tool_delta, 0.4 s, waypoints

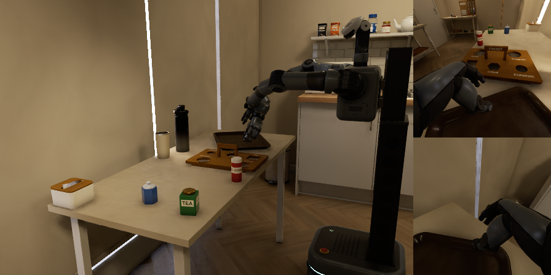R 238 428 2205, -52 85 9, 9 -5 99, 49, tips 17 14 124, 27 79 125, 6 80 124, -13 40 66. L 203 449 1803, -52 85 -3, -6 0 100, 49, tips 17 -14 124, 27 -80 125, 6 -80 125, -13 -41 66. Base. Camera 1269, -1 24 97, 100 3 0

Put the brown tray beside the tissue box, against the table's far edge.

R545494545513501489501t500499500i500500500m500500500r500500500 L498504500500500499501t500500500i500500500m500500500r500500500 B500500500
